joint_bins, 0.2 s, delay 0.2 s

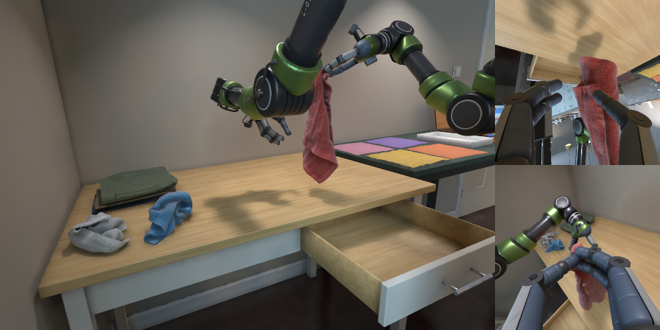R joints 4 13 122 89 -107 68, 529 -38 1232, 49 75 -44, 78 -61 -18, 0, tips 0 -5 142, 12 5 144, -12 6 144. L joints 3 35 62 66 -98 140, 600 82 1035, -49 -49 -72, 51 -83 22, 45, tips 0 32 145, 12 -31 147, -12 -30 146. Torso joints 721. Base. Camera -201 533 1184, 90 -36 -26, -38 -92 -5

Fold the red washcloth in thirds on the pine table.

128 128 129 128 128 129 0 128 128 128 128 128 128 128 128 128 127 134 115 126 131 138 92 128 128 128 128 128 128 128 128 128 128 128 128 128
